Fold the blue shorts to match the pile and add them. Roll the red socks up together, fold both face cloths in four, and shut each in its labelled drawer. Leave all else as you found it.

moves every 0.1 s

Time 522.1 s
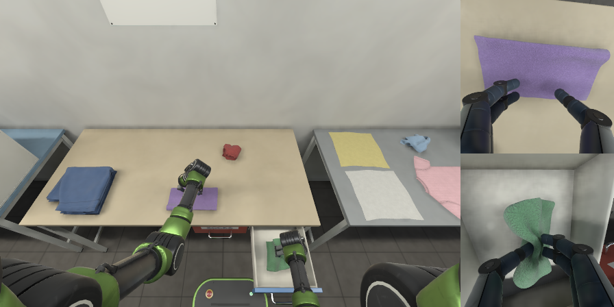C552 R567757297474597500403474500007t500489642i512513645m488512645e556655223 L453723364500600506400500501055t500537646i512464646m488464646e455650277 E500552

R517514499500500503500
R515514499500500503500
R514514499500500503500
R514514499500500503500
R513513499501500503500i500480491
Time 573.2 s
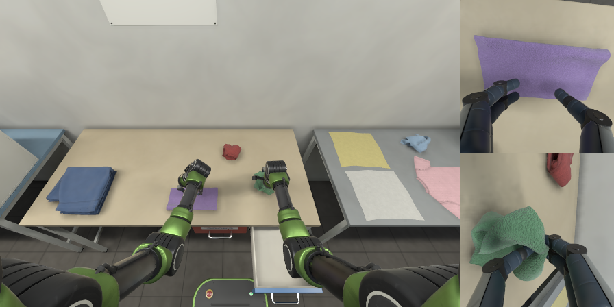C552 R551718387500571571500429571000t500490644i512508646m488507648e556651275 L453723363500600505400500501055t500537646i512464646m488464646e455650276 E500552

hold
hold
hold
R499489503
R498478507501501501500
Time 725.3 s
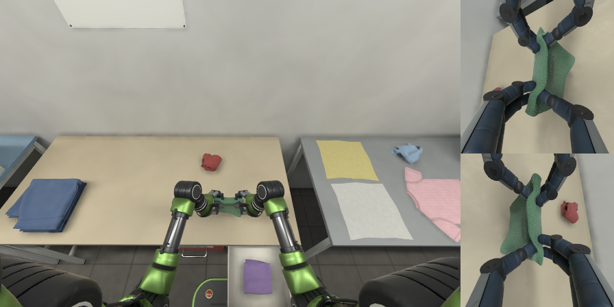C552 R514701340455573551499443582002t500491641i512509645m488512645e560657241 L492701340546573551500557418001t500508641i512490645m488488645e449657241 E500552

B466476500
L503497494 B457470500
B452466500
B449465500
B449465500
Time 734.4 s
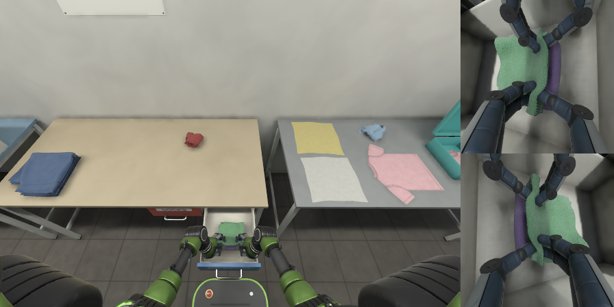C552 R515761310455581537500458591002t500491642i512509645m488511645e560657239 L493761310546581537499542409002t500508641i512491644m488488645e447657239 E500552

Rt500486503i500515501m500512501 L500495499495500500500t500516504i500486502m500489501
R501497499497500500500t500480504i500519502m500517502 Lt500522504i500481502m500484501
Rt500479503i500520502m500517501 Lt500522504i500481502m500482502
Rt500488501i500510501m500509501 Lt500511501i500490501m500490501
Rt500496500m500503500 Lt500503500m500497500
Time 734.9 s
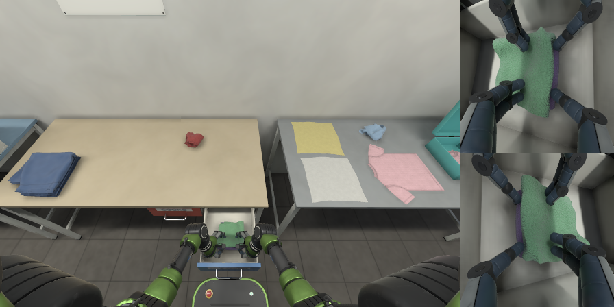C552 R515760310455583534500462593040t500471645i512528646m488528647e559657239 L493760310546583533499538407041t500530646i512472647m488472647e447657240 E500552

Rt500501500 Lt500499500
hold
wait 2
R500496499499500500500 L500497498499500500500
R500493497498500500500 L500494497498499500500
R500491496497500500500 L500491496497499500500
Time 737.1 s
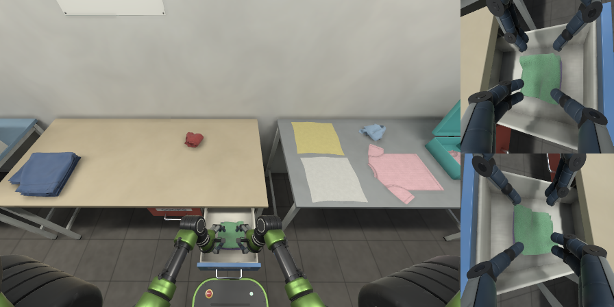C552 R515735310454582534500461592042t500470645i512529647m488530647e563656228 L493735310545582534500539408042t500530646i512471647m488471646e444656229 E500552

hold
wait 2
R498499489502502498500t500504500i500496500m500496500 L493494501504503505500t500504500i500496500m500496500
R496497480503503495500t500512500i500488500m500488500 L485488503507507510500t500509500i500491500m500491500
R495496471504504493500t500512500i500488500m500488500 L479483504509509514500
R494495468504504492500t500511500i500488500m500488500 L476482504510510516500
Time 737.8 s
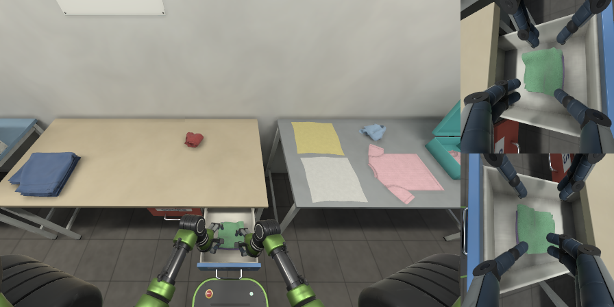C552 R514734306459583537500459591024t500479646i512521647m488521647e566655223 L489732311540584537491543410056t500537646i512464647m488464647e443656227 E500552

R494495467504504493500t500504499i500497499m500497499 L475482505510510517500
R494495468504504493500t500513495i500490497m500490497 L475482505510511517500
R495496468504504493500t500503499i500498499m500498499 L475481506510511517500
R495496469504504493500t500509497i500492498m500492498 L476482505510511517500t500504500i500496500m500496500
R495498473503503494500t500497503i500501502m500500502 L478486505508514516500t500513500i500488500m500487500
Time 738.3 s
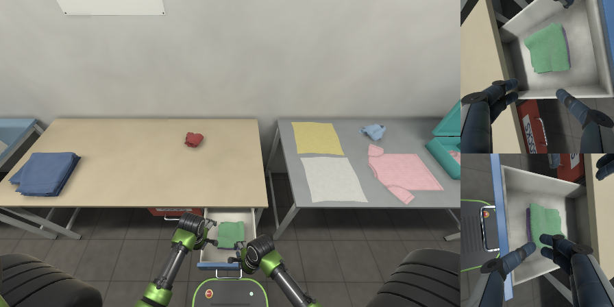C552 R512733293470585544501454589004t500490643i512512645m488512645e577652217 L479725314527586543468550420061t500540646i512461647m488462646e441655223 E500552

R495501478502503495500t500502500i500498500m500498500 L481491505506517514500t500520500i500481500m500480500
R495503481501503496500t500510496i500491497m500491497 L483494506504519513500
R495504483501503496500t500497502i500501501m500501501 L484495506503520512500
R496505484500503496500t500494503 L484495506503520512500
R496505484500503496500 L485495506503520512500
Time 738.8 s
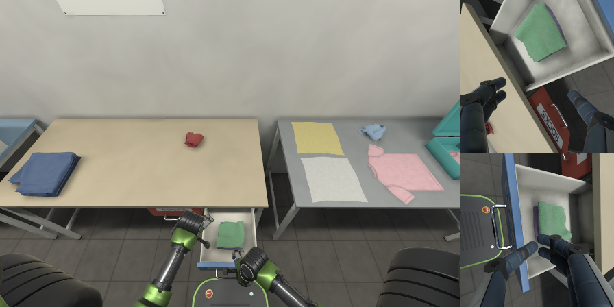C552 R510734286478585547502452588002t500490645i512510646m488509646e584651220 L472722316523588543440547435099t500559646i512443647m488442647e441655223 E500552

R495505484500503496500 L485496506503520513500i500499500
R495505484501503496500 L485496506503520513500
R495505484501503497500 L485496505503521513500
R495504484501503497500 L484495506503521512500
R496504484500503496500 L484496505502520512500
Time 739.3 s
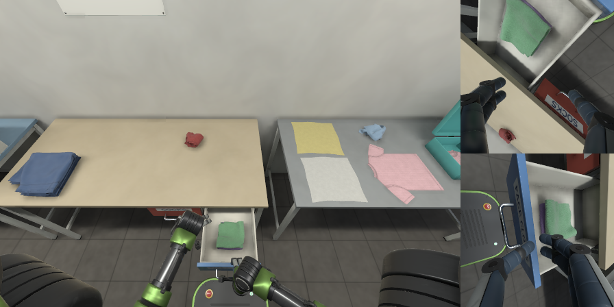C552 R508736279485586549503451587007t500487646i512512647m488512647e587651225 L465721318520590540417537458100t500559646i512442647m488442647e441655223 E500552

R496504484500503496500 L484496505502520512500
R495505484500503496500 L485496505502520513500
R495505484501503496500 L485496505503520513500
R495505485501503496500 L485496505503521512500
R496504485 L485496505503519512500
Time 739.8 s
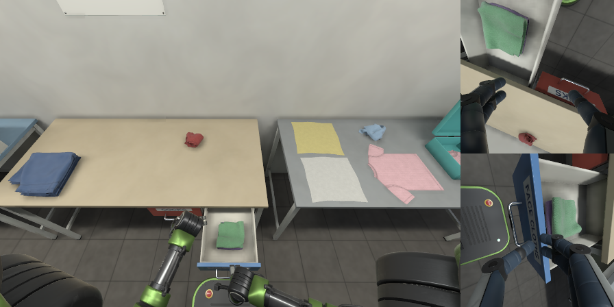C552 R507737274491586550504450587007t500487646i512512647m488512647e588652232 L460719321516591538405524481100t500559646i512442647m488442647e441654221 E500552

R497503489500502498500 L489497503502514509500
L494498502
hold
hold
hold
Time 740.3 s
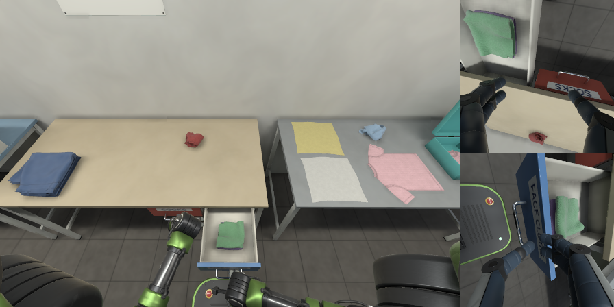C552 R506738271494586550505450586007t500487646i512512647m488512647e587652234 L456718322513592538401515497100t500559646i512442647m488442647e441654220 E500552

hold
hold
R500500500
R499500501
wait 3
R499510500501500499500
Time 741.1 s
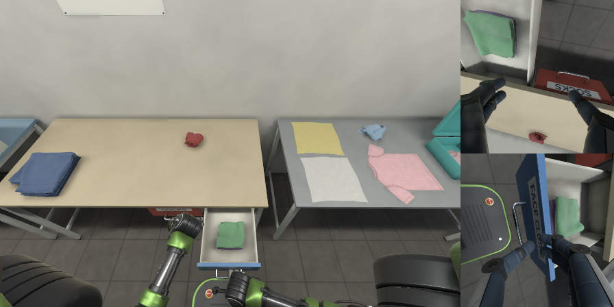C552 R506739271494586550505450586007t500487646i512512647m488512647e587652234 L456718322513592538401515497100t500559646i512442647m488442647e441654220 E500552

R498520500502500499500
R496528500503499499500
R496531500503499499500 L500500500
R495532500503499499500
R496531500503500499500
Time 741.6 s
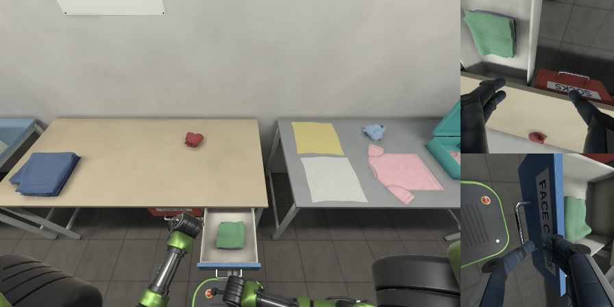C552 R504750272495584554503446584007t500487646i512512647m488512647e582654236 L456719322513592538401515497100t500559646i512442647m488442647e441654220 E500552

R497523502502500499500
R498514505502500499500
R498506508502500499500
R499503509502500499500
R499502509502500499500
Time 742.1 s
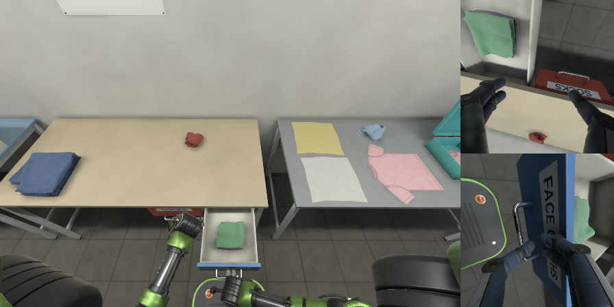C552 R504755274497583556502444583007t500487646i512512647m488512647e578655238 L456719322513592538401515497100t500559646i512442647m488442647e441654220 E500552

R500502509502500499500
R499501511503500499500
R499501513
R499500515503500500500m500501500
R499500516503500500500
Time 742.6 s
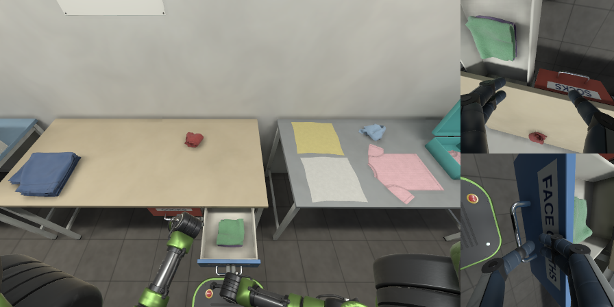C552 R503755279497581559502441581006t500487646i512511646m488511646e576655237 L456719322513592538401515497100t500559646i512442647m488442647e441654220 E500552

R499500517503500500500m500502500
R499500518503500500500
R500500522504500500500
R500500527504500499500i500502501
R500500532505500499500m500503501
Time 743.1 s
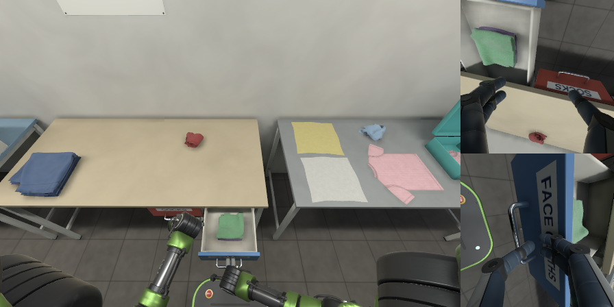C552 R503755288498578563502437578006t500487646i512511647m488511646e573656237 L456718322513592538401515497100t500559646i512442647m488442647e441654220 E500552

R500500534505500499500i500503500
R500500534505500499500
R500500534505500499500m500504501
R499500534505501499500i500503501
R499500534505500499500
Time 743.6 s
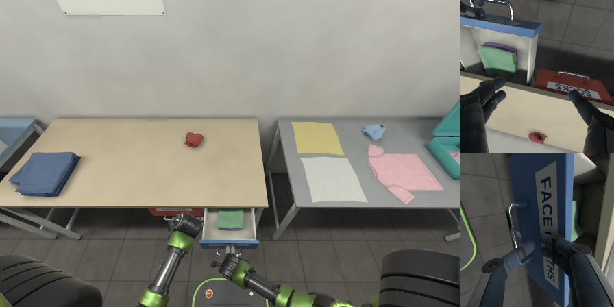C552 R503755300498574567501433574007t500487646i512512646m488512646e567657238 L456719322513592538401515497100t500559646i512442647m488442647e441654220 E500552

R500500534505500499500m500503501
R500499534505500500500
R500499534505500500500
R500500534505500499500
R500500535505500499500i500501501m500502501
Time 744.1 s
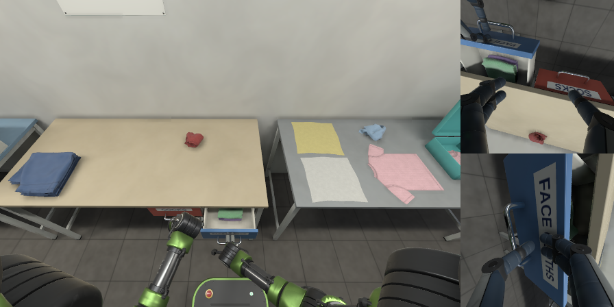C552 R503755314499569572501428569008t500487646i512513647m488513647e561657241 L456719322513592538401515497100t500559646i512442647m488442647e441654220 E500552

R500500535505500499500
R500499534505501499500
R500499534505500499500
R500499534505500499500m500501500
R500500534505500500500
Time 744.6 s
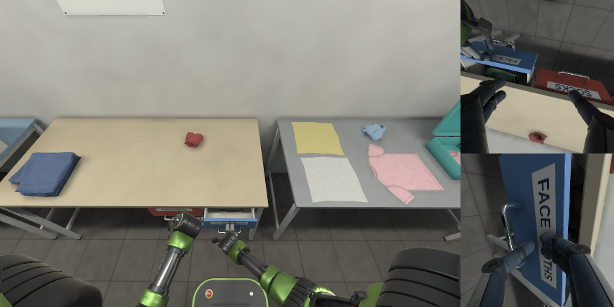C552 R503755329500563577500423563008t500487646i512512647m488512647e554657247 L456719322513592538401515497100t500559646i512442647m488442647e441654220 E500552

R500500530504500500500i500501500
R500500525503500500500i500501500
R500499522
R500499519502500500500
R500499514
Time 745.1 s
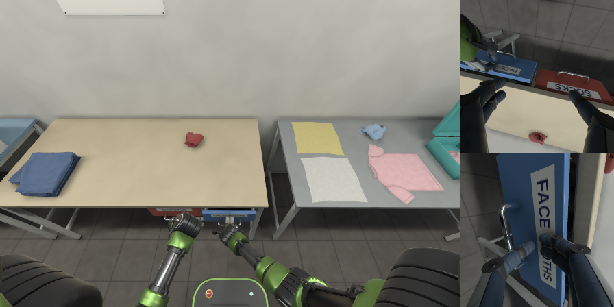C552 R503755338500561579500421561007t500487646i512511646m488512646e549656253 L456719322513592538401515497100t500559646i512442647m488442647e441654220 E500552

hold
hold
Rm500503501
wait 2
R501500500i500502501
R501500502
R501500504m500503502
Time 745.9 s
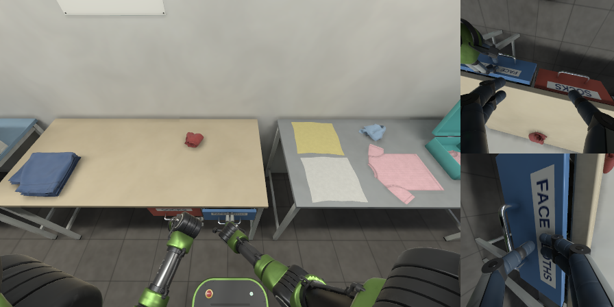C552 R503755341500560580500420560007t500487646i512512647m488512646e548656254 L456719322513592538401515497100t500559646i512442647m488442647e441654220 E500552

R500500505i500502500
R500500505i500502500
R500499505i500501500
R501499505i500499500
R501499506500501500500m500502500
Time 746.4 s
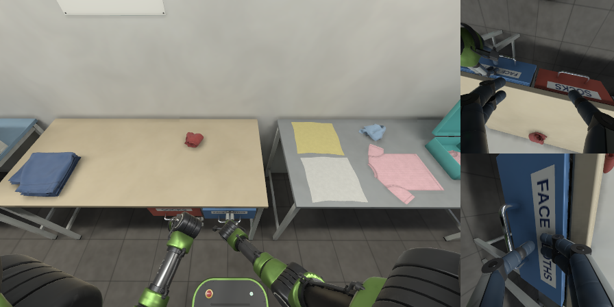C552 R503755343500560580500420560008t500487646i512513647m488512647e548656256 L456719322513592538401515497100t500559646i512442647m488442647e441654220 E500552

R501500506
R501500505
R501500505
R500500505
R500499505
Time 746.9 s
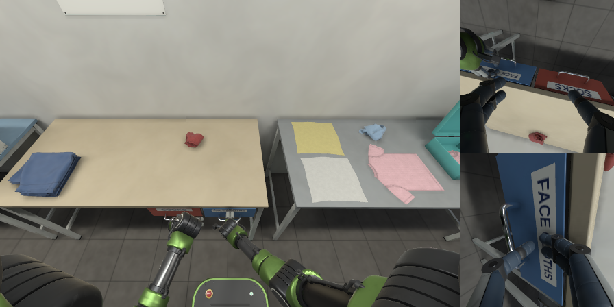C552 R503755345501560580500420560008t500487646i512512647m488513647e546655258 L456719322513592538401515497100t500559646i512442647m488442647e441654220 E500552

R500499505m500499500
R500499504
R501499504
R501500505
R501500506m500501500
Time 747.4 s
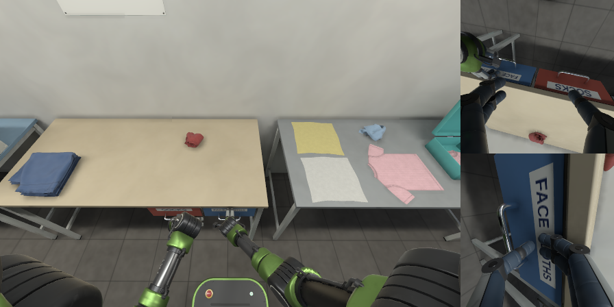C552 R503755347501560580500420560006t500487646i512510646m488510646e545655259 L456719322513592538401515497100t500559646i512442647m488442647e441654220 E500552

hold
R500500500i500504501m500504501
hold
Ri500505502m500505502
R500499500i500505502
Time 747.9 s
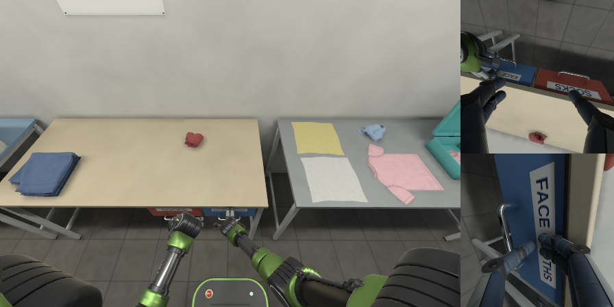C552 R503756347501560580500420560006t500487646i512510646m488510646e545655259 L456719322513592538401515497100t500559646i512442647m488442647e441654220 E500552

Rm500505502
Ri500505502
R500498500t500498500i500507502m500507502 Lt500503500i500497500m500497500
R503495494t500494500i500512502m500512502 L503495503500501501500t500505500i500495500m500495500
R508491486499500500500t500494500i500514502m500513502 L505490508500502503500
R512487479i500513501m500512501 L508486512500503505500
R514484475m500508500 L509484514500503506500t500503500i500497500m500497500
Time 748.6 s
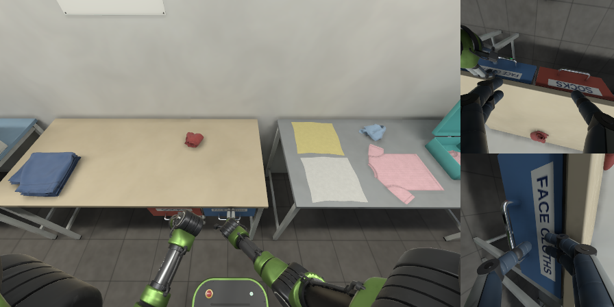C552 R505753343501561579500421561023t500482646i512522648m488522648e549656254 L458716324511592537401513498109t500564646i512438647m488438647e441655222 E500552

R520477474498500500500t500496500i500502499m500502499 L512483518500502506500i500497500m500497500
R526467478497500500500i500497499m500498499 L515483525501501506500
R531459481496500500500 L517484531500501505500
R533454483496500500500m500497500 L518484535500500505500
R534453484496500500500i500498500 L519484536500500505500
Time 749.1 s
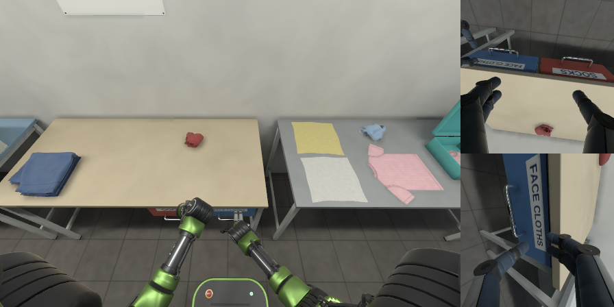C552 R515741335500564577500423564027t500478646i512522647m488522647e561657239 L463710334505593537400505500115t500567646i512435647m488435647e444657234 E500552

R534452484497500500500m500499500 L519484535500500505500t500503500i500497500m500497500
R534455488497500500500 L520486534500500504500
R533458493 L519489534t500502500
R532462498498500500500 L519491533499500501500
R531463501498501500500 L519493533
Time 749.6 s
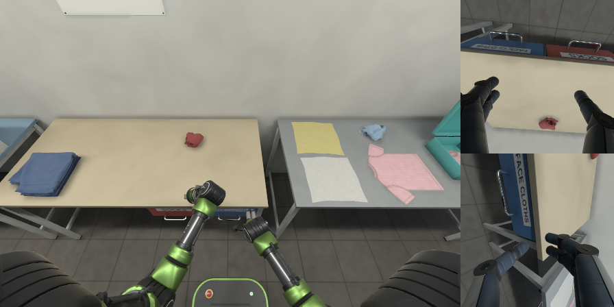C552 R528724331500568574500426568026t500478646i512521647m488521647e567655226 L470705348500593537400500500121t500569646i512432647m488432647e451657250 E500552

R531464501498501500500 L519493533498500500500
R531464501498501499500 L519494533
R531464501498500499500 L519493533
R530465501498500499500 L519493532499500500500
R523473501 L514494524
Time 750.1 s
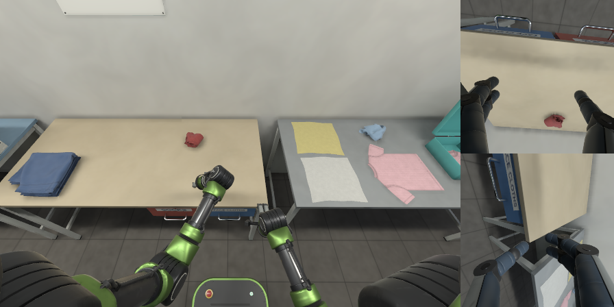C552 R540710331500570571500429570026t500478646i512521647m488521647e565654221 L478703362500594535400500500121t500569646i512432647m488432647e458654264 E500552

R514484500 L508496514
L503498505
hold
hold
hold
